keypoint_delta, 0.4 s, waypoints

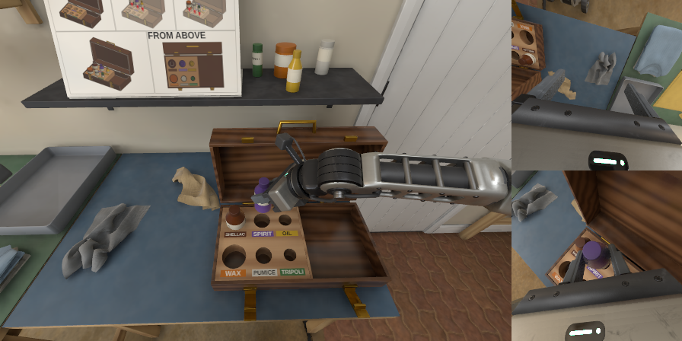R 19 375 301, -53 74 40, 61 0 79, 42. L -385 177 170, 0 100 0, -100 0 -2, 110. Base. Head 0 45. Camera 559, 0 71 71, 100 0 0

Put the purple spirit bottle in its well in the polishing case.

R499560500502500505497500497 L500500500 B500500500 E500499
